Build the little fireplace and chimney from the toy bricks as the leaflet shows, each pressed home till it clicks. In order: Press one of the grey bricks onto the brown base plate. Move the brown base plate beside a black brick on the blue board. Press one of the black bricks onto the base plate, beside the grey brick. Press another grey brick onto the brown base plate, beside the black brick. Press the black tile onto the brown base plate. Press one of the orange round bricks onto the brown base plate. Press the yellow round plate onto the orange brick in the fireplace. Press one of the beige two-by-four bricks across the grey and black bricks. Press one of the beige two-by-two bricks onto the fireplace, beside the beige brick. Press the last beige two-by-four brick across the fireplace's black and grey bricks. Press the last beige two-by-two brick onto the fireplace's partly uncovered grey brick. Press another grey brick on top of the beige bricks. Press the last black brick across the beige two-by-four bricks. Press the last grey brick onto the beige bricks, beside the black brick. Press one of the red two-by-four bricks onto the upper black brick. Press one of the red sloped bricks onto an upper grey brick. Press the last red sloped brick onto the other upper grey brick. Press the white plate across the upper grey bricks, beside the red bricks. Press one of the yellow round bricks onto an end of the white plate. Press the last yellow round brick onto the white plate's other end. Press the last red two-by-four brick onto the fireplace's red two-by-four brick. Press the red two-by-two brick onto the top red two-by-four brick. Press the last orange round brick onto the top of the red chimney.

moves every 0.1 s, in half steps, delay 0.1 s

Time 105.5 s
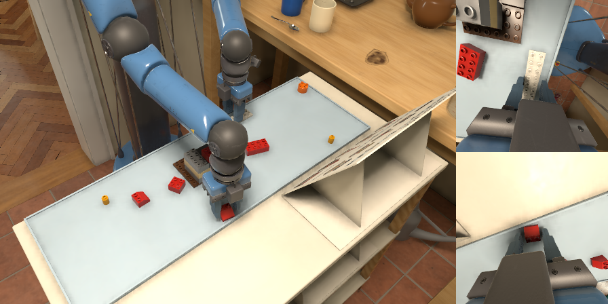C548 R504694383500600500411500454041e449617438 L509694463500600500438500578035e500630542

R500508500500500500460 L500506500500500500484
hold
hold
hold
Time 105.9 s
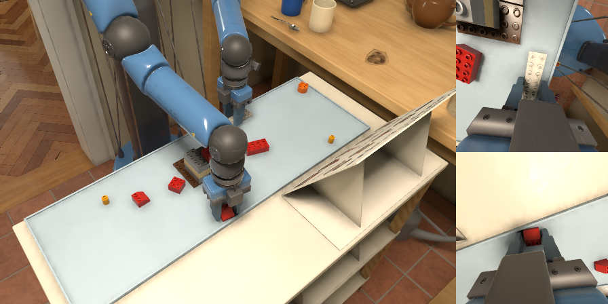C548 R504697383500600500411500454034e449616438 L509697463500600500438500578030e500630542

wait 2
R498498501 L500498500500500500493
R498488501500502500500 L500490500
R496474505500508500500 L501480502
R491450515500522500500 L511460507
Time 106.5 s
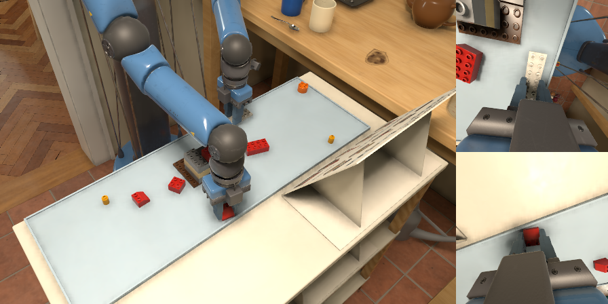C548 R504696383500600500411500454030e449617438 L509696463500600500438500578025e500630542

R485428526500536500500 L526442512500500500504
R476418538501554502500 L544424522
R471420548501568502500 L561416531
R469438552501576502500 L576426536
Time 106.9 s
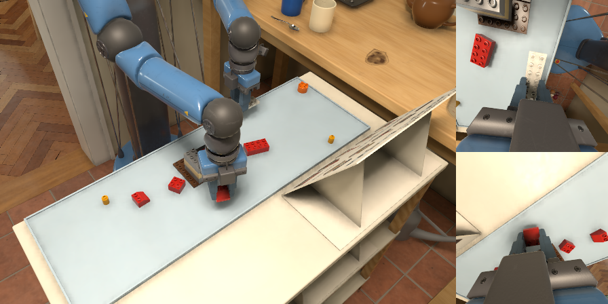C548 R500681388501600500402500481030e443621445 L514683465500600500438500578025e499629544

R467462553501580502500 L584444537
R467482553502582499500 L578464534
R467496553502580499500 L564482528
R470500547501568502500 L545500519
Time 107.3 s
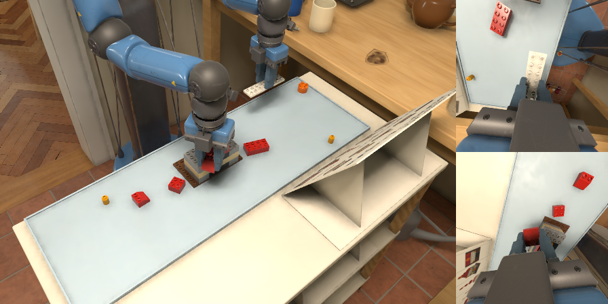C548 R493671400501600499408501540030e435626454 L532670473499600500438500578025e498629543

R476502538501556502500 L526510512
R483506527500540500500
R491510515500524500500 L503502501
R494508506
